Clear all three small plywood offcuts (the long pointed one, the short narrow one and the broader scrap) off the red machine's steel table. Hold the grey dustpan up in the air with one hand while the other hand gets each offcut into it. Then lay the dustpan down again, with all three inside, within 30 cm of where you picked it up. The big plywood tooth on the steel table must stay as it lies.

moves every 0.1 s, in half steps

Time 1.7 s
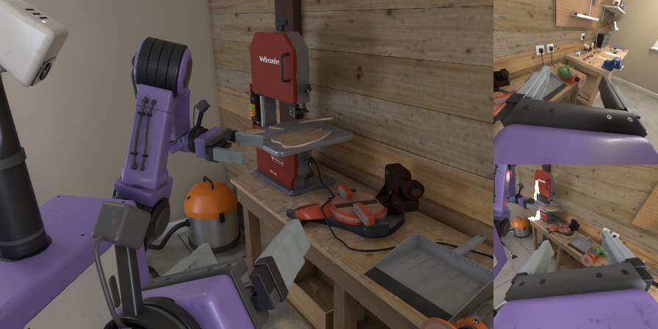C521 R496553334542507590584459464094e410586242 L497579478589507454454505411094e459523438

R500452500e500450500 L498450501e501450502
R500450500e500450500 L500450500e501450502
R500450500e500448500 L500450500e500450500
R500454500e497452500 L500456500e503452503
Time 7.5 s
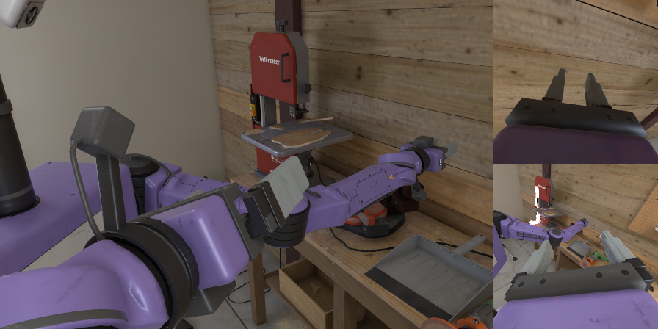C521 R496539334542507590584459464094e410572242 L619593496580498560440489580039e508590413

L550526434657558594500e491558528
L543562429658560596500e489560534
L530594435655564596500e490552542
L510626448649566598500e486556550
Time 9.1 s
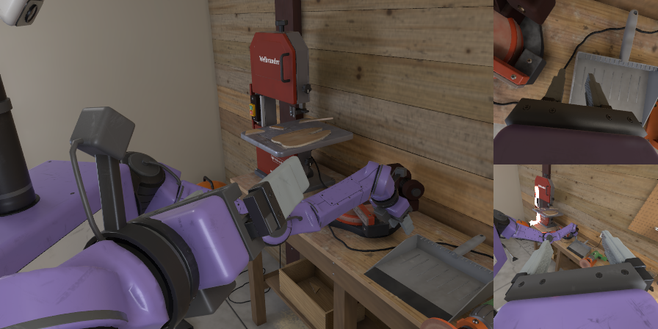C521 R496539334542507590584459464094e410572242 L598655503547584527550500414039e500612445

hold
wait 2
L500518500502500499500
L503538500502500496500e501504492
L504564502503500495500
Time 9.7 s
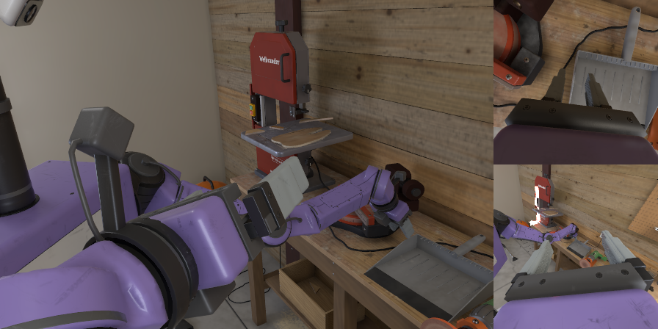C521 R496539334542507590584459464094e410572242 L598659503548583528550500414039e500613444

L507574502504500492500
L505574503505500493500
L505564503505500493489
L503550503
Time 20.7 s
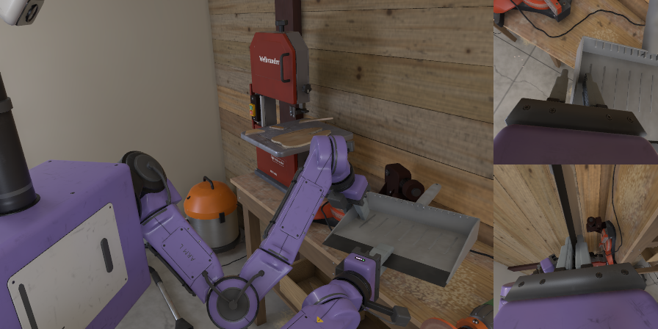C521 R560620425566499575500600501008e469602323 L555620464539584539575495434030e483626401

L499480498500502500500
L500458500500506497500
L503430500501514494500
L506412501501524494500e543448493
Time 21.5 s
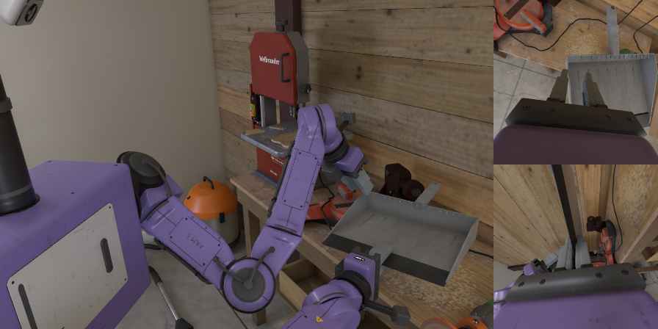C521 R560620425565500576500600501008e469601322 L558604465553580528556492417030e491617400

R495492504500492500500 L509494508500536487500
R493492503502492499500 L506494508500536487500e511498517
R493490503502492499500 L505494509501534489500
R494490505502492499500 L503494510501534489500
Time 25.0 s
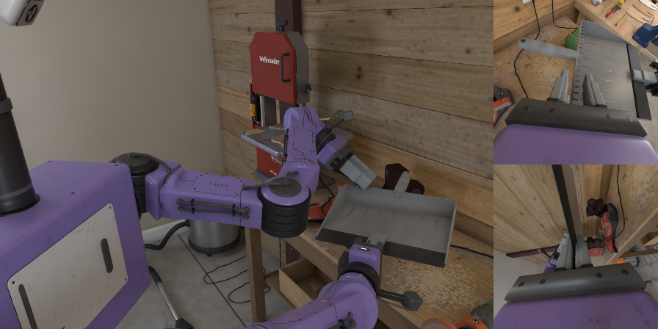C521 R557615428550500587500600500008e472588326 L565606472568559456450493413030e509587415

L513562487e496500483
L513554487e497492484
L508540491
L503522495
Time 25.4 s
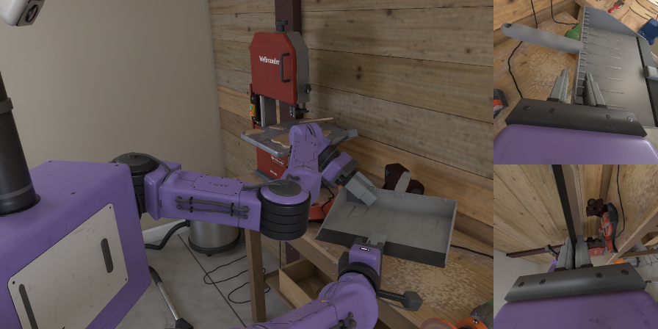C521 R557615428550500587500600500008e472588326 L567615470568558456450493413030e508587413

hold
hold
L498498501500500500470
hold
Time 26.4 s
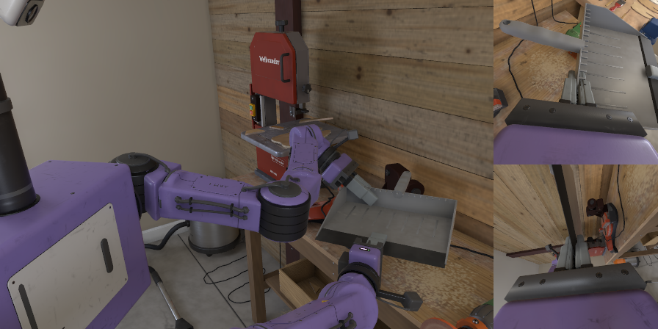C521 R557615428550500587500600500017e472588326 L567615470568559456451493413007e508587413

hold
hold
R498500494
R489500480
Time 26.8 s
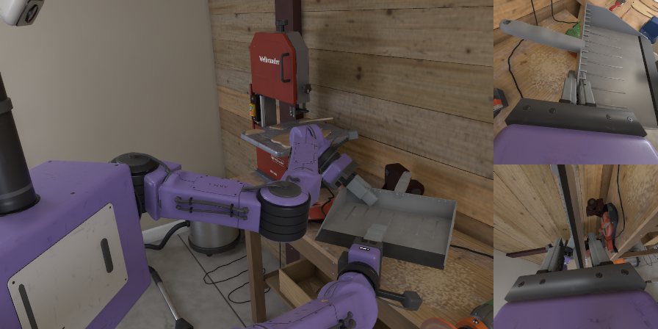C521 R557615428550500587500600500046e472588326 L567616470568559456450493413007e508587413

R480500462
R468500441
R460498429 L497494503499496498500
R458496426 L488488517500490500500
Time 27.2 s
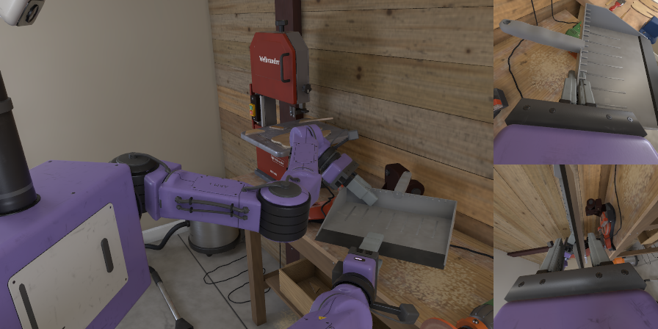C521 R552615420550500587500600500046e472589311 L567615470568559457451493413007e508587413

R461496433 L478480536500482500500
R467498450 L466470556500472500500
R476500468 L457462571497464500500
R487500484 L450456582498460501500
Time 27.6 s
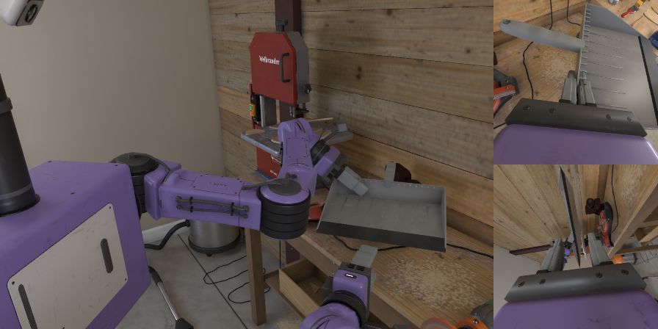C521 R546615410550500587500600500046e470591298 L562611479574559468465494407007e508586413

L448454586498458501500
L446458585500458500500e505500525
L443460585500458500500
L437462584500458500500
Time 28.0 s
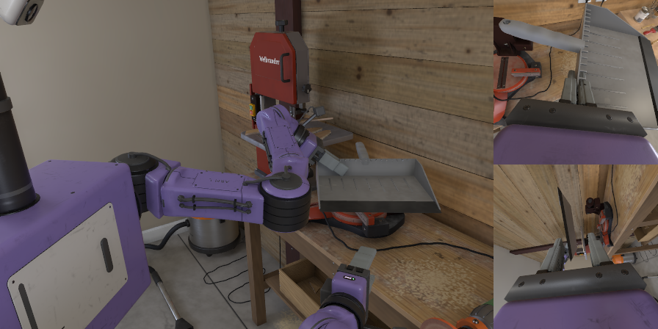C521 R546615409550500587500600500046e470591297 L553604494579560489491494401007e509585418

R499500498 L433464585501458502500
L428466586501458502500
L424470585501456502500
L420472586500456500500e502504544
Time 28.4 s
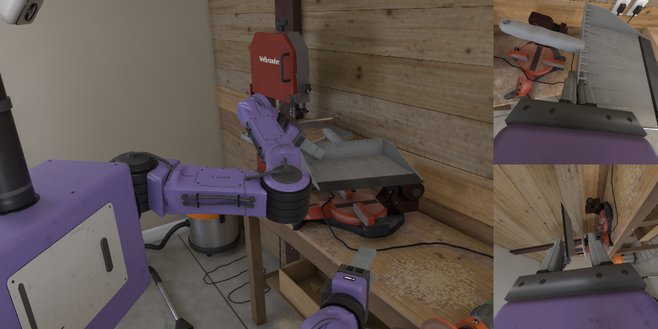C521 R546615409550500587500600500046e470591297 L540598510578561511518495402007e510584424

L416474584500458500500
L410476583500458500500
L408478580503458500500
L404482578503456500500
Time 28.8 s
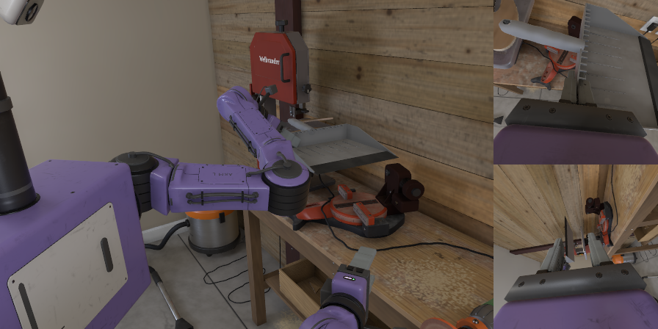C521 R546615409550500587500600500046e470591297 L525594526572562532544496410007e511584432

L400484576503456500500
L396488574500458500500e494510556
L393490571500458500500e491510559
L388492568500458500500
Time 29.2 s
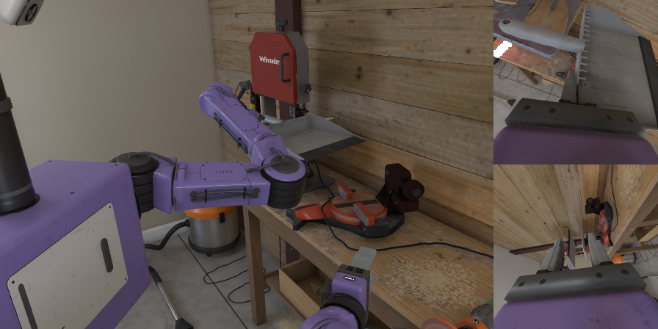C521 R546615409550500587500600500046e470591297 L507592540560562550566497425007e510586442

L386494566503456500500
L385496562503456500500
L387498558501458502500
L395498554501458502500
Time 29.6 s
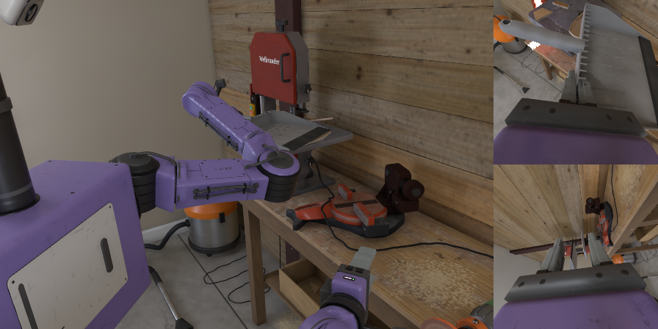C521 R546615409550500587500600500046e470591297 L486591552543562565584498446007e507587452

L407500550500458503500
L423500542500460503500
L438500535500462503500
L451500529500462503500
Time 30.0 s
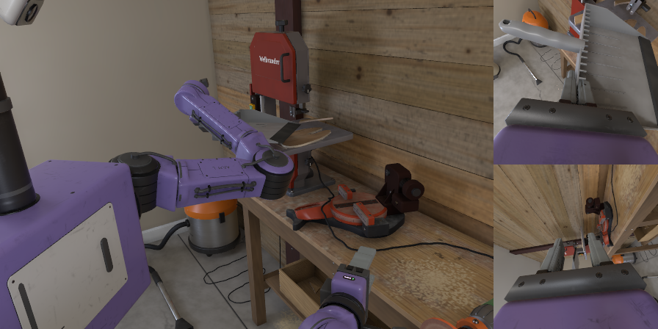C521 R546615409550500587500600500046e470591297 L471591561524564573595500469007e505589458

L460500524497462503500
L471500521495462504500
L477502519495464504500
L481502515498466504500
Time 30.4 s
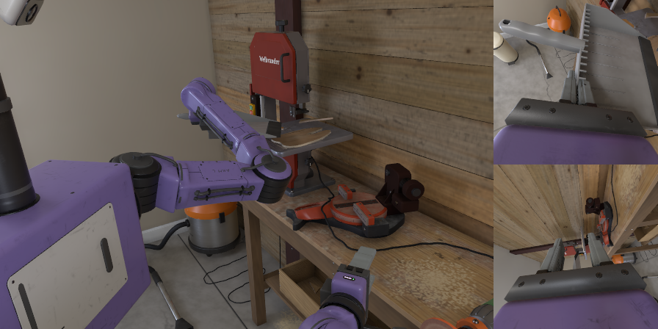C521 R546615409550500587500600500046e470591297 L465592565503566575600502494007e503592460

L483500511498470504500
L488498510498476501500
L489498506498484501500
L494498502
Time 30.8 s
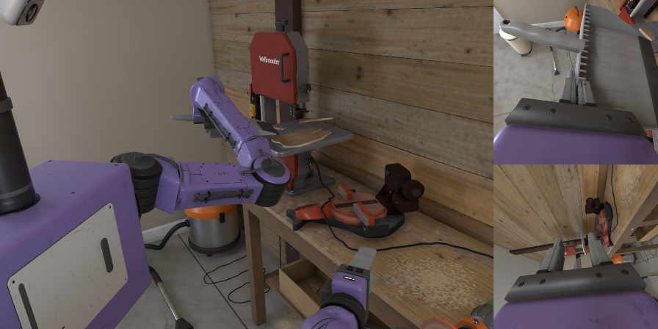C521 R546615409550500587500600500046e470591297 L462592567489567573599505510007e502594461

L497498500502498499500
hold
L500498497503500497500
hold
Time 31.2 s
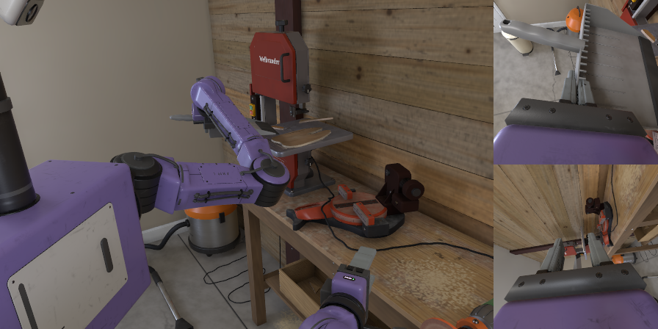C521 R546615409550500587500600500046e470591297 L462592568488567573599505511007e502594461

hold
L505496516500502500500
L511494535497502503500
L519492562495506507500
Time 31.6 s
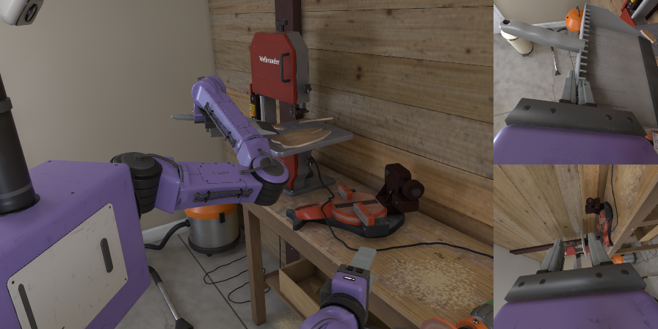C521 R546615409550500587500600500046e470591297 L463592570488568573599506511007e502594463

L526490579493508508500
L532488593492510509500
L534486599492510512500
L534484599492510512500
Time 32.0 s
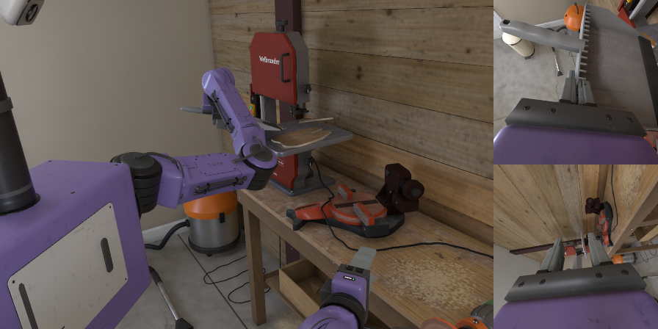C521 R546615409550500587500600500046e470591297 L468591586487571569599513506007e495589475

L533484592493510511500
L528488575495508507500
L521494558497508505500
L512504534
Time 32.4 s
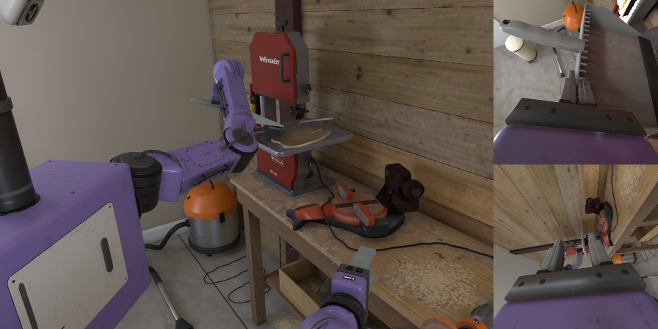C521 R546615409550500587500600500046e470591297 L474589600485574565598520500007e484582487

L504514512
L497514487504504499500
L486508467504504499500
L479504452506506498500
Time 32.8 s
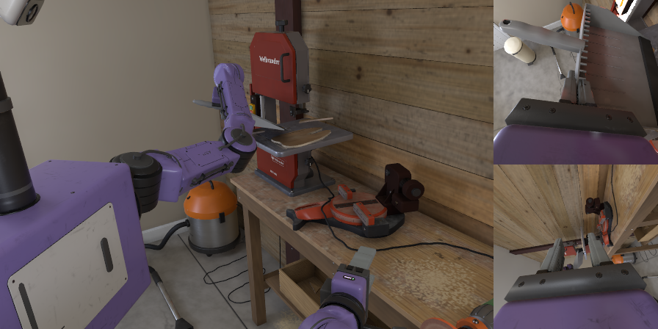C521 R546615409550500587500600500046e470591297 L473592600487573567598520498007e486584486

L473504445507506499500
L473506442507506499500
L471506441506506501500e534528457
L470506444506506501500
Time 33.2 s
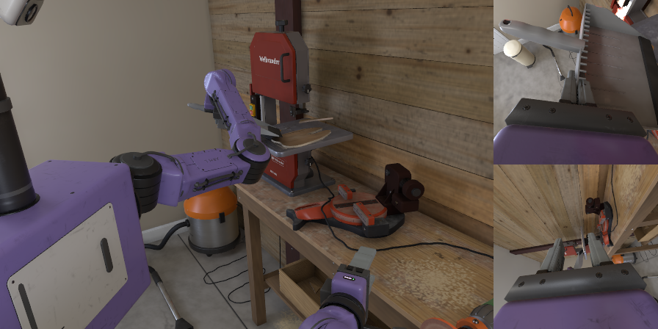C521 R546615409550500587500600500046e470591297 L469593590490570570598520494007e493588477

L464506447506506501500
L460506450506506501500
L457506453506508501500
L455506454506508501500
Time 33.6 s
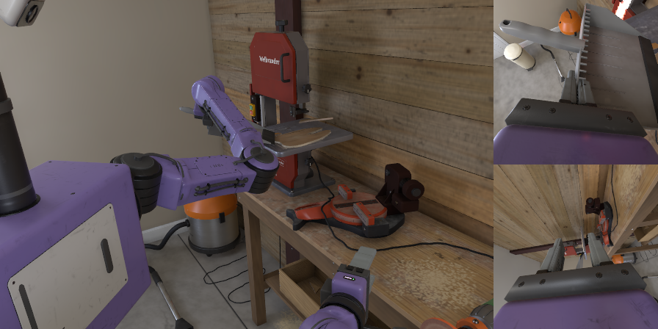C521 R546615409550500587500600500046e470591297 L462594582493568573597520490007e497591471

L459506456504506499500
L464506459503506500500
L474502467
L484488480501502502500
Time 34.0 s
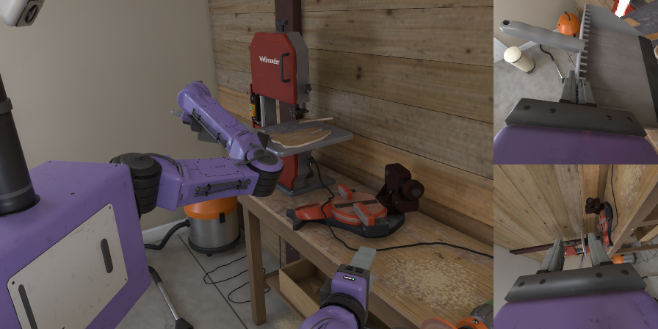C521 R546615409550500587500600500046e470591297 L455596574496566575597521487007e500591468

L492472491
L499466498
L499470498
L499480498
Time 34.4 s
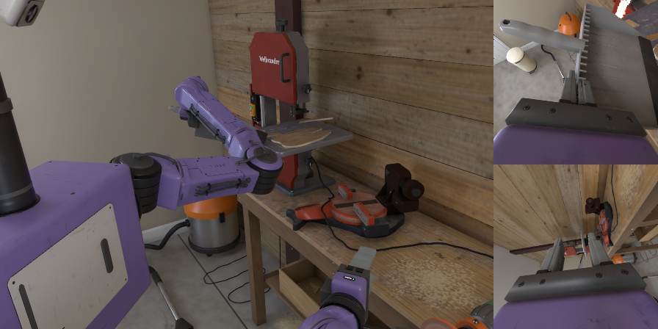C521 R546615409550500587500600500046e470591297 L454591573496566575597521487007e499590469

hold
hold
hold
L519496498499494498500
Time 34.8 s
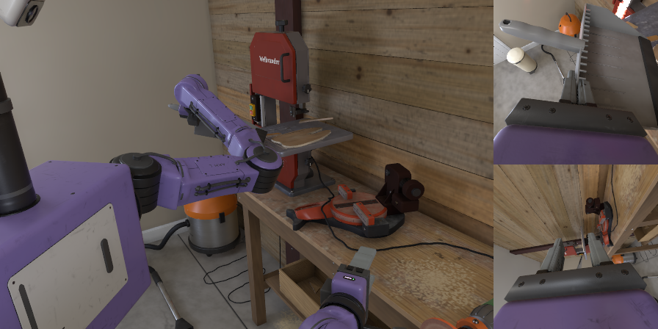C521 R546615409550500587500600500046e470591297 L454590573496566575597521487007e499590469

L539490494496486498500
L568486491492478499500
L588482491488472502500
L602482492488468502500
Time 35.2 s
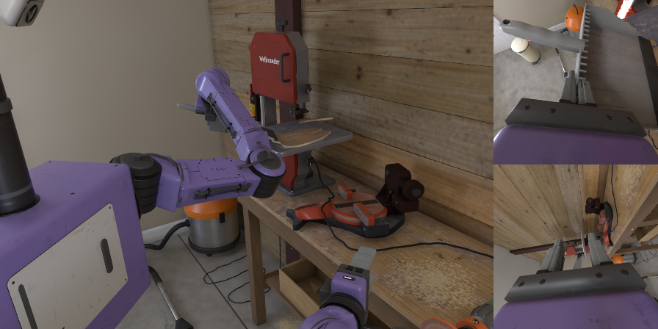C521 R546615409550500587500600500046e470591297 L467588572484570569598522500007e501591466

L603484494487468500500
L589488495490472498500
L570494497493478498500
L543506499496488498500
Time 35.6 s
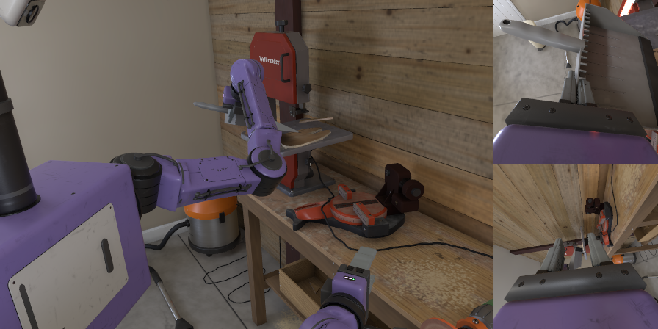C521 R546615409550500587500600500046e470591297 L482587571472574561596523516007e501590466

L519516498
L488514492e499516496
L465506482
L445496477
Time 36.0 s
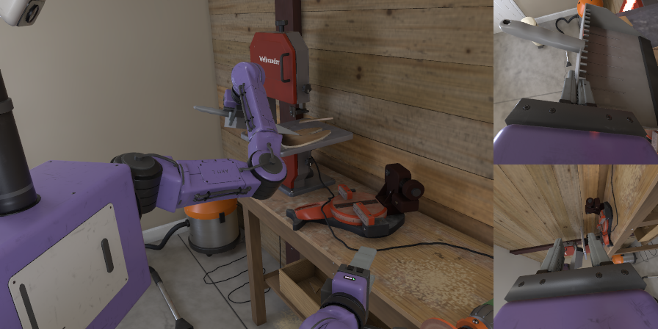C521 R546615409550500587500600500046e470591297 L480589570472575560596523516007e501592466

L438496478501500502500
L441496484
L452494488
L467482491502496499500
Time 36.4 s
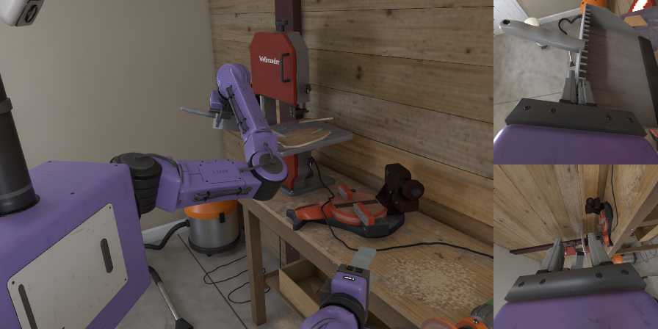C521 R546615409550500587500600500046e470591297 L470589567472575560596524515007e501592464

L480472488503492497500
L486478483506486495500
L486494480508484494500
L488506482506484495500
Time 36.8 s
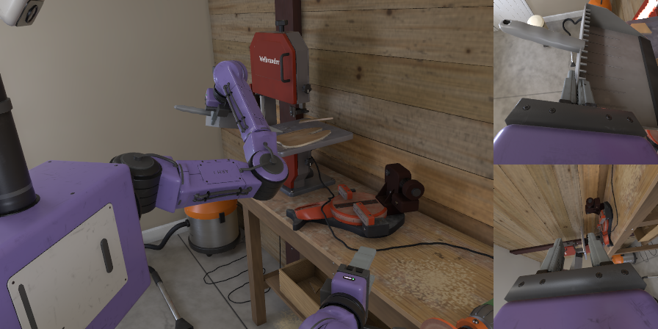C521 R546615409550500587500600500046e470591297 L467586564469574560595521524007e502592464

L490508488505488496500
L495504491503492497500
hold
hold
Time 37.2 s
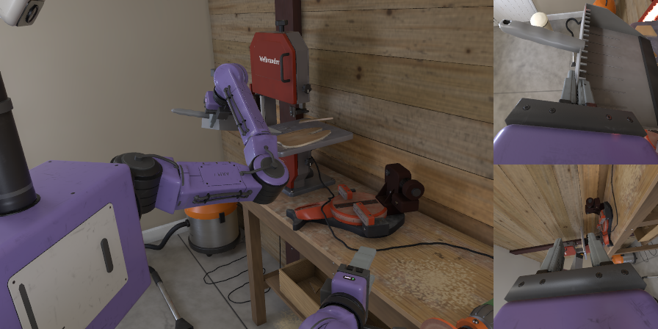C521 R546615409550500587500600500046e470591297 L466587563466573559594520529007e502593463

hold
hold
L498506494500498500500
L496514488499494498500
L495518484497494497500
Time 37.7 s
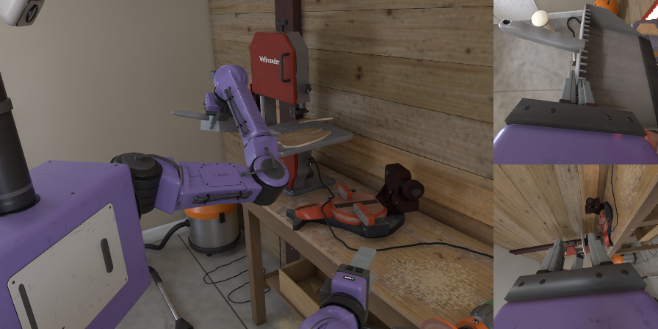C521 R546615409550500587500600500046e470591297 L466589562465574558593520531007e502594462

L496516483497494497500
L498510476
L502504468
L506498459
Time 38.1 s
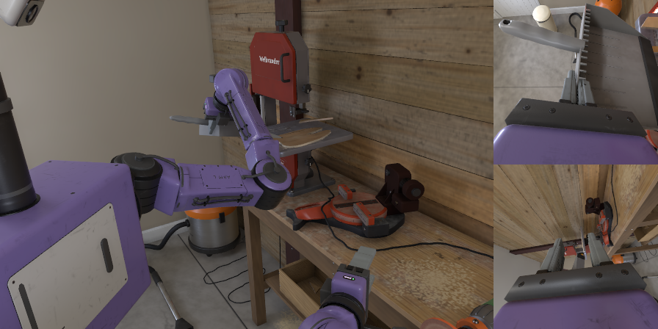C521 R546615409550500587500600500046e470591297 L465591558465575556593519532007e503595459

L507496455
L506496459
L505496468e505506481
L502484480e502496496
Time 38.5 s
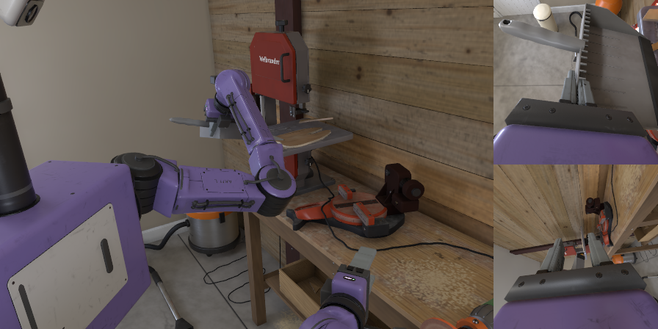C521 R546615409550500587500600500046e470591297 L467591551465575556593519532007e505596453

L499470498
L489470537500500500500
L479478579
L470488606
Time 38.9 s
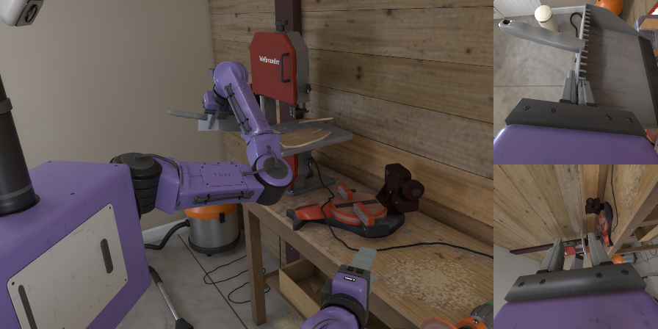C521 R546615409550500587500600500046e470591297 L465586559464575555592520532007e504592459

L470492615501500502500
L469496605
L472498590
L476502566
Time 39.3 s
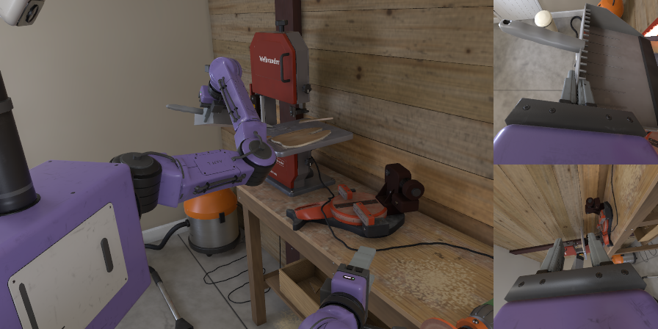C521 R546615409550500587500600500046e470591297 L460586577463575554592522532007e496587475

L481504546
L489504524
L496500511
hold
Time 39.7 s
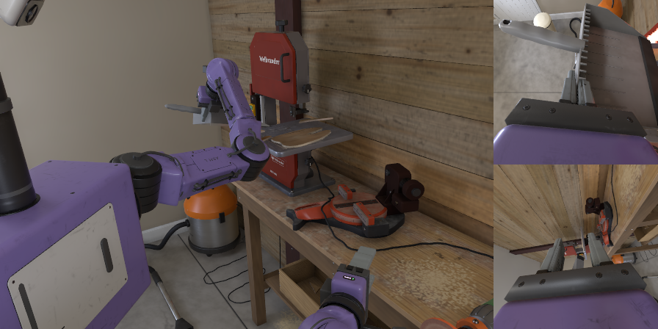C521 R546615409550500587500600500046e470591297 L458587582464575555592521532007e492586479

hold
hold
L497508497
L496520495
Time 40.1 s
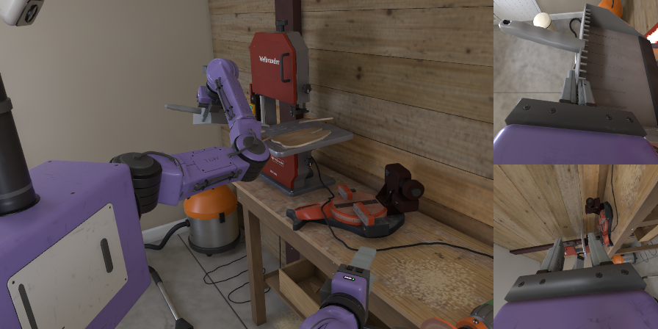C521 R546615409550500587500600500046e470591297 L458588582464575555592521532007e492586479

L496520480
L497510464503500500500
L496502447
L495500440e525520461
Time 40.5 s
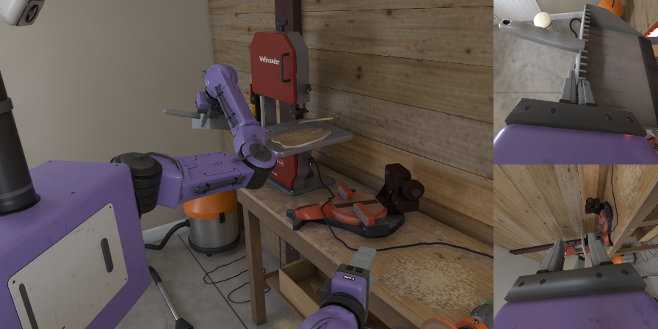C521 R546615409550500587500600500046e470591297 L457591576464574556592521532007e496589474

L497500446503500500500e521520465
L499498457e516516472
L500484474
L504474492502500499500
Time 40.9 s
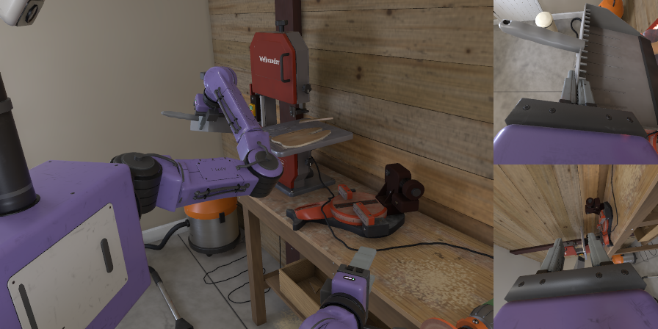C521 R546615409550500587500600500046e470591297 L457589569463574556592521532007e499592469

L526486520508508494500
L551510547516514487500
L569530563519518485500
L574534566517516486500
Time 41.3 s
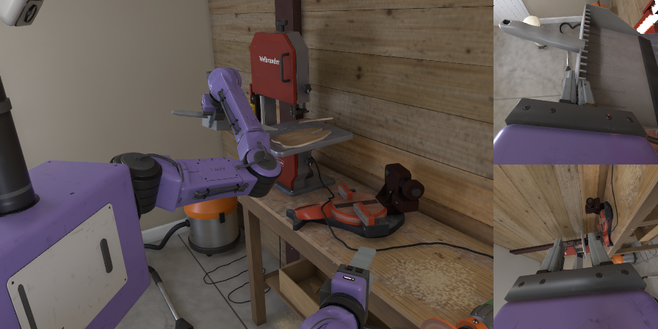C521 R546615409550500587500600500046e470591297 L466591577473571564596513526007e498592470

L574532566514514489500
L570530564511512491500
L564526559510510490500
L558524553509510492500
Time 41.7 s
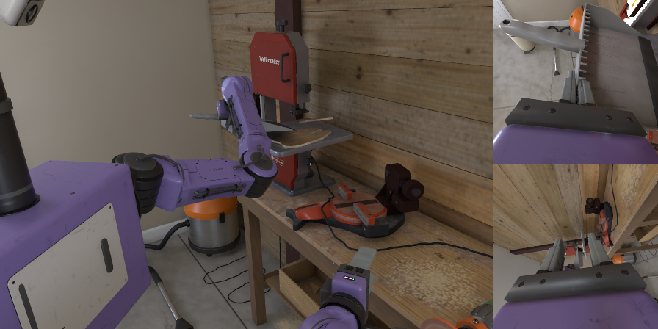C521 R546615409550500587500600500046e470591297 L478597588481569570598506520007e496594473

L547518542508508494500
L534514529506506495500
L518506516
hold
